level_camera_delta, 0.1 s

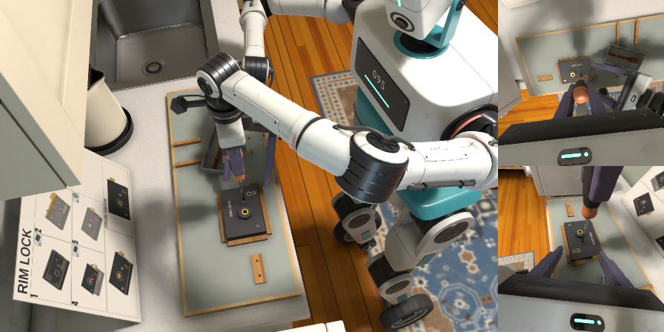R -94 950 624, -14 71 -69, -98 0 19, 90. L -103 819 578, 0 100 -1, -17 1 99, 29. Base. Camera 1932, -8 82 57, 100 9 0

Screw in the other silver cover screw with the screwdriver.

R500500500 L499503501500553500472 B500500500
